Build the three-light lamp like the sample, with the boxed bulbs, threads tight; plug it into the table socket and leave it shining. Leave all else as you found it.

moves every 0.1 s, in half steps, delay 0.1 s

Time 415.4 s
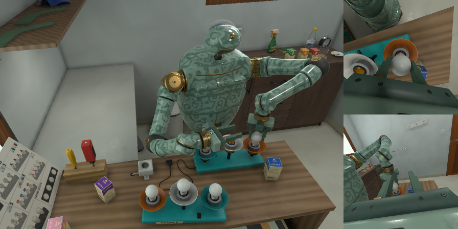C538 R560659421595500531531500405042e472702450 L595704456501600500587499450049e657624486

hold
hold
L499500498500500500500
hold
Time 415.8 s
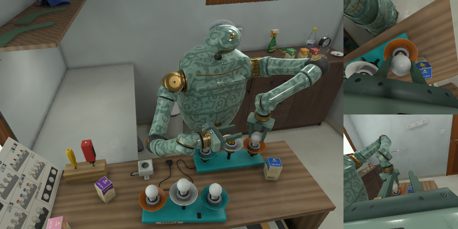C538 R560659421595500531531500405042e472702450 L595704456501600500584499446049e657624486

hold
L499500498
L500500500
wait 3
L500500500500492500510
L498500496501456502509
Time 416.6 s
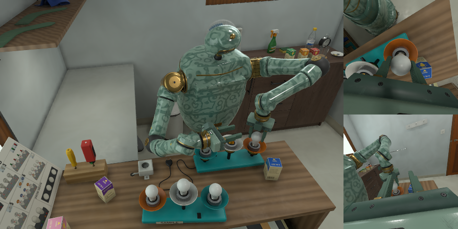C538 R560659421595500531531500405042e472702450 L595704456501600500586499448059e657624486

L495502496501416502500
L497502499500398500500
L498500501499394498500
L500500500500392500500
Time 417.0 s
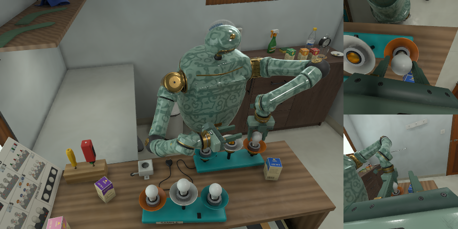C538 R560659421595500531531500405042e472702450 L595705456500600500599500516058e658626486

L500500500500392500500
L500500500500394500500
L498498501500394500500
L499498503500394500500
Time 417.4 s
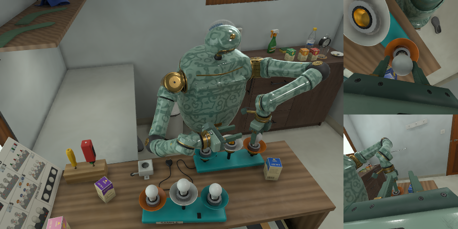C538 R560659421595500531531500405042e472702450 L595705456500600500556500583058e659630486

L500500500500394500500
L500500500502392499500
L500500500502394499500
L498500501500394500500
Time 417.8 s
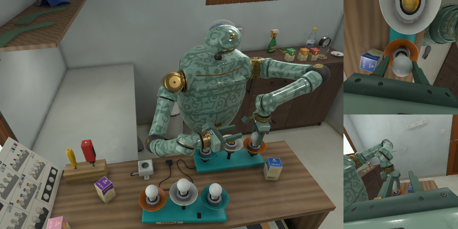C538 R560659421595500531531500405042e472702450 L595705455499600501478499598058e660633485

L498500501499394498500
L501500502499394498500
L500500500500394500500
L500498500500392500500
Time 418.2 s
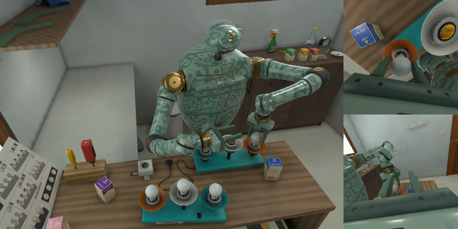C538 R560659421595500531531500405042e472702450 L595705455499600500414500552058e661638485

L500500500502392499500
L498500501502394499500
L499500503499394498500
L501500502499394498500
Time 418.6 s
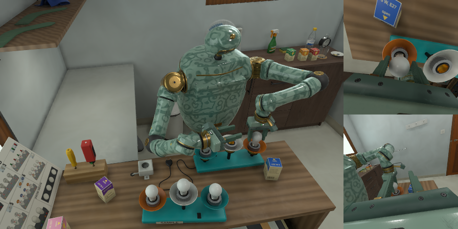C538 R560659421595500531531500405042e472702450 L595705455500600500404500473058e661642485

L500498500500394500500
L500500500500394500500
L500500500499394498500
L498500501499394498500e498534496
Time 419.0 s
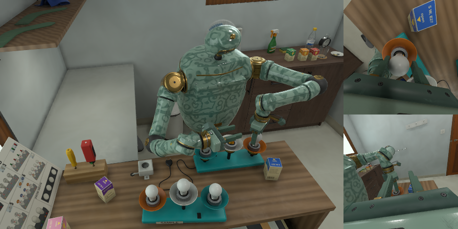C538 R560659421595500531531500405042e472702450 L595705455500600499453500412058e662648485

L498500501500394500500
L498500501500392500500
L498500501500392500500
L498500501500394500500
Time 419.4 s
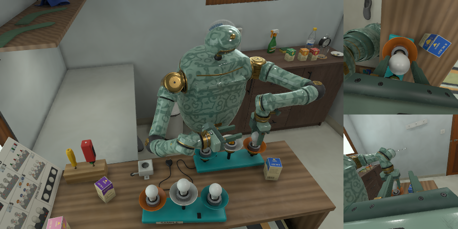C538 R560659421595500531531500405042e472702450 L594705455500600500532500405058e661655484

L500500500502410499487
L500500500502484499500
L501500497500564500500
L501500497498600501500
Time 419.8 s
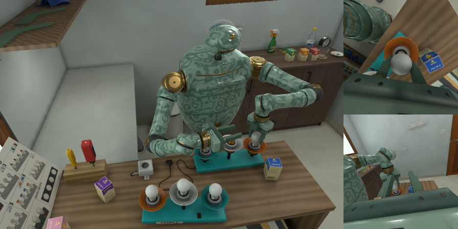C538 R560659421595500531531500405042e472702450 L594705456500600501546501411048e661656484

L501500497498608501495
L502500495498610501500
L502500495498610501500
L503500492498610501500
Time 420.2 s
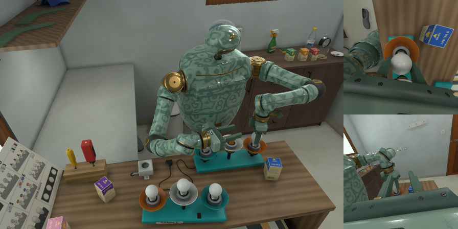C538 R560659421595500531531500405042e472702450 L594705456500600501468501405048e661650484

L501500493496610502500
L501500493496610502500
L500500491495610503500
L498500492496610502500
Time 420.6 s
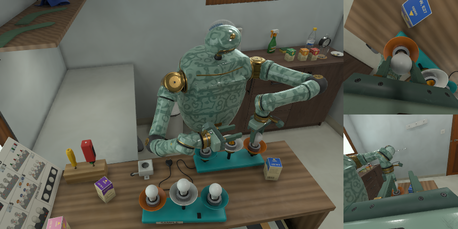C538 R560659421595500531531500405042e472702450 L595705456501600501409501458048e661644485

L496500493497612504500
L495502494497612504500
L494500492498610501500
L492500493498610501500
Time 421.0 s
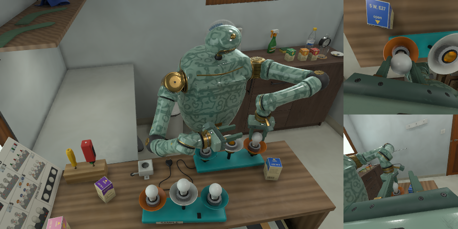C538 R560659422595500531531500405042e472702450 L596705456500600501407500537048e661639485

L490500494498610501500
L488500495499612503500
L487500493499612503500
L487498493497610504500
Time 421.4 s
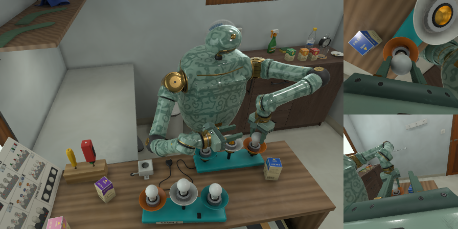C538 R560659421595500531531500405042e472702450 L596705456501600501463499593048e660635485

L487498493497610504500
L488496495499612503500
L489496496499612503500
L489496496499610503500e491476500
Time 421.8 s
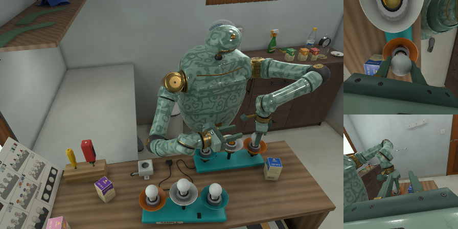C538 R560659421595500531531500405042e472702450 L596706456500600501542499591048e659632485

L489496496499610503500e488474499
L489496496497610504500
L490496498497612504500
L490496498497612504500
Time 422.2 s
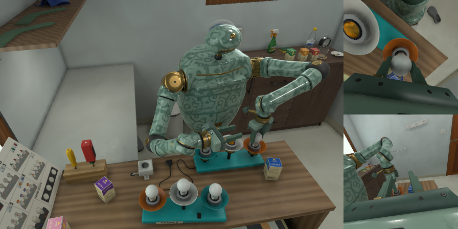C538 R560659421595500531531500405042e472702450 L595706456501600501595499532048e657627485

L490496498499610503500
L492496497499610503500
L492496497499602503500
L493496499499566503500
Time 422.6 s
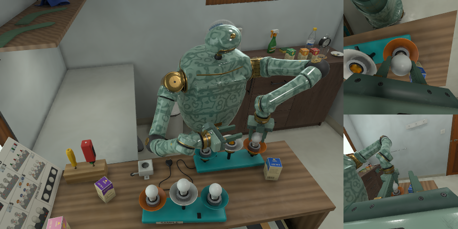C538 R560659421595500531531500405042e472702450 L595706456501600501589499455048e656625485

hold
hold
hold
L498498501500500500500
hold
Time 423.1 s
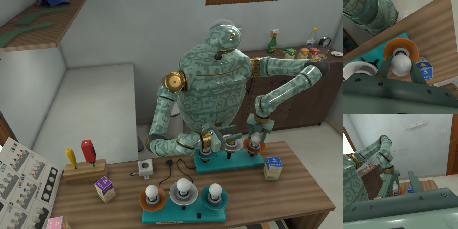C538 R560659421595500531531500405042e472702450 L595706456501600501585499447048e656624485

hold
hold
L500498500500500500500
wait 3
L496498500498458501510
L495496498498414501500
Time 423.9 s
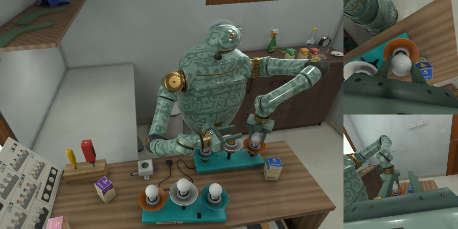C538 R560659421595500531531500405042e472702450 L595706456501600501587499451048e656625486

L495496498500396500500
L498498501500392500500
L499500503500392500500
L501500502500394500500
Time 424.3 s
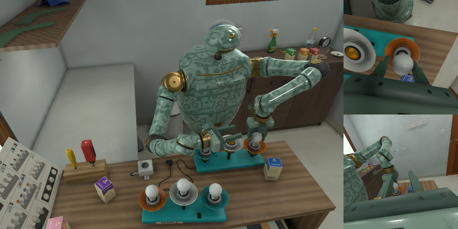C538 R560659421595500531531500405042e472702450 L594705455500600500596499527058e657628485

L500500500500394500500
L499500503500392500500
L499500503500392500500
L501500502500394500500
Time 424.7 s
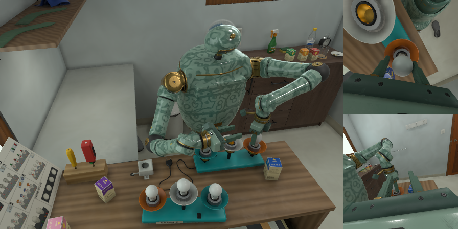C538 R560659421595500531531500405042e472702450 L594705455500600500547500588058e659631485

L500500500500394500500
L500498500500392500500
L501498502500392500500
L501500502500392500500
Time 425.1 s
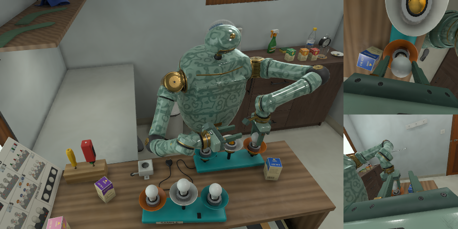C538 R560659421595500531531500405042e472702450 L594705455499600500468500595058e660635485

L500500500502394499500
L500500500502394499500
L500500500499392498500
L499500503499392498500e504528498
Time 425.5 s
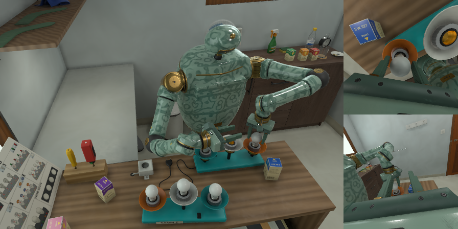C538 R560659421595500531531500405042e472702450 L595706455499600500409499542058e661640485

L501498502500394500500
L501500502500394500500
L501500502501392497500
L501500502501392497500
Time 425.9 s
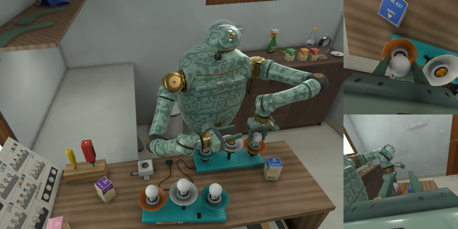C538 R560659421595500531531500405042e472702450 L595706455500600499407500462058e662646485

L500500500500394500500
L500500500500394500500
L501498502500392500500
L501498502499392498500
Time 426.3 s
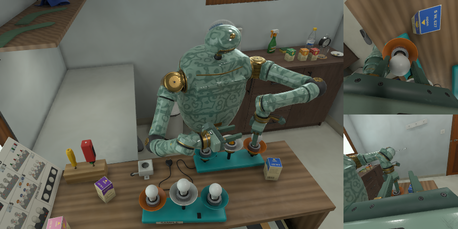C538 R560659421595500531531500405042e472702450 L595706455500600500464500407058e662651485

L501500502499394498500
L498500501500394500500
L498500501500394500500
L501500502500408500486
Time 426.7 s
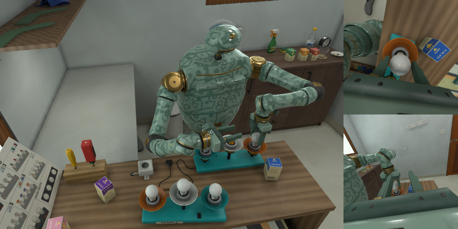C538 R560659421595500531531500405042e472702450 L595705455500600500543500410058e661658485

L501500502500484500500
L500500500500564500500
L500500500500602500500
L502500499500608500500
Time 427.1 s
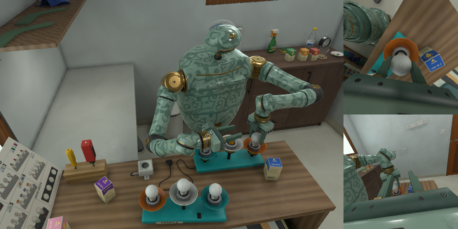C538 R560659421595500531531500405042e472702450 L595706456500600500539500408049e662656485

L501500497500610500494
L501500497500610500500
L501498497500610500500
L501498497500608500500
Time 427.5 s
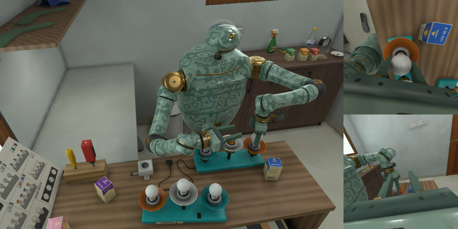C538 R560659421595500531531500405042e472702450 L595706456500600500459500409049e662650485

L500498496498610501500
L500498496498610501500
L500498496498608501500
L499498494498608501500
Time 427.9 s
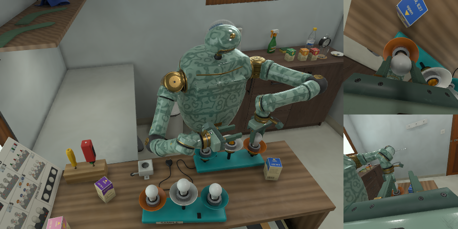C538 R560659421595500531531500405042e472702450 L595706456500600500406500467049e662644485

L497498495498610501500
L497498495499610503500
L497498495499610503500
L495498496499610503500
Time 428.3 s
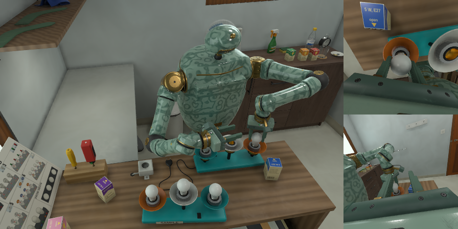C538 R560659421595500531531500405042e472702450 L595706456501600501411500546049e661639485

L495498496499610503500
L494496496500610504500
L494496496500610504500
L494496496499610503500
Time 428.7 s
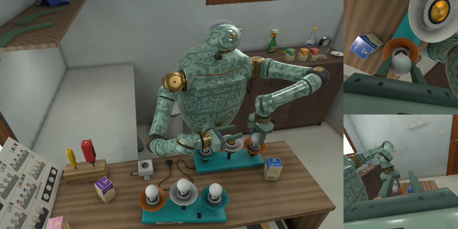C538 R560659421595500531531500405042e472702450 L596706456500600500473500596049e660635485

L495496498501610502500
L495496498501610502500
L495496498501610502500
L495496498500610500500
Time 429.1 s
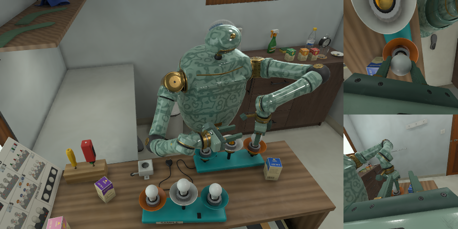C538 R560659421595500531531500405042e472702450 L596706456500600500552500586049e659631486

L495496498500610500500
L495496498500610500500
L496496500498610501500
L496494500498610501500
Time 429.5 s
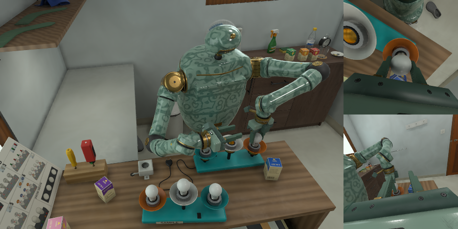C538 R560659421595500531531500405042e472702450 L595706456500600501598499521049e658628485

L496494500501610502500
L496494500499604503500
L497494499498566501500
L497494499
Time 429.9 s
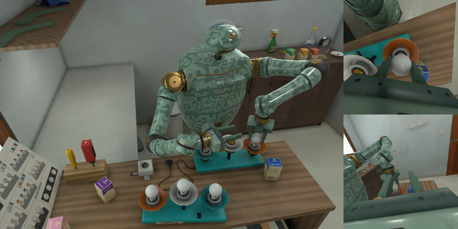C538 R560659421595500531531500405042e472702450 L595707456501600500586499448049e657626485

hold
hold
L497494499501456502510e501498502
L497494499500410500509
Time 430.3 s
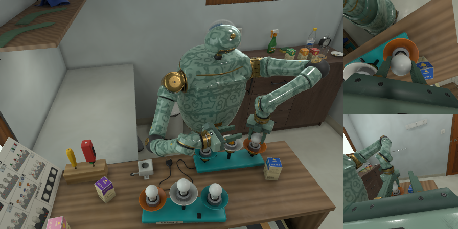C538 R560659421595500531531500405042e472702450 L595707456501600500586499448049e657625485

L497494499500394500500
L499500503500392500500
L501500502500392500500
L501500502500392500500
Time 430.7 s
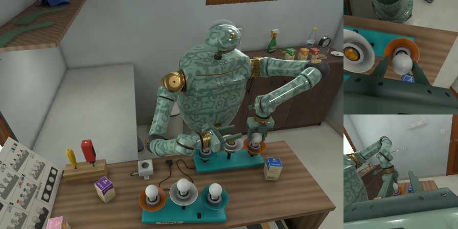C538 R560659421595500531531500405042e472702450 L595706455500600500597499526059e658628485

L501500502500392500500
L498500501500392500500
L500498500500392500500
L500498500500394500500
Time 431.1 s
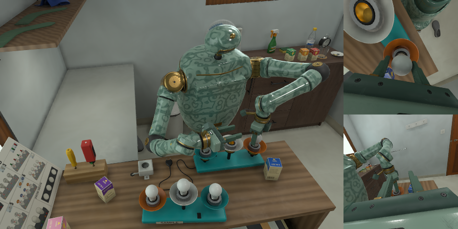C538 R560659421595500531531500405042e472702450 L595706455500600500547500588058e659631485

L501500502500394500500
L499500503500406500487
L499500503500478500500
L499498498500554500500
